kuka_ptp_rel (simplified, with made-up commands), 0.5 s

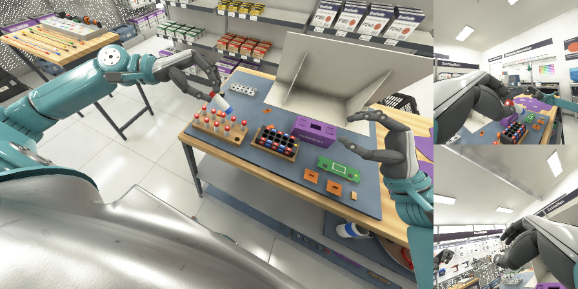R joints 17 32 -12 107 141 -38 -36, 473 -125 217, 1 100 0, 77 -1 64, 34, tips 15 22 124, 24 71 126, 6 71 125. L joints 9 70 2 125 141 -38 -24, 396 186 258, -6 -86 -51, -71 39 -58, 11, tips 15 -32 124, 24 -57 125, 6 -59 125. Torso joints 293. Base. Camera 137 34 477, 50 27 -82, 47 -88 0

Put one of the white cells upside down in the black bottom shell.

R: PTP_REL {A1 1.57, A2 -2.70, A3 -4.08, A4 1.29, A5 -3.52, A6 4.05, A7 0.46}
R: GRIP(34.4)
L: PTP_REL {A1 10.51, A2 -11.60, A3 -15.89, A4 -1.64, A5 -5.45, A6 7.40, A7 0.47}
L: GRIP(0.0)
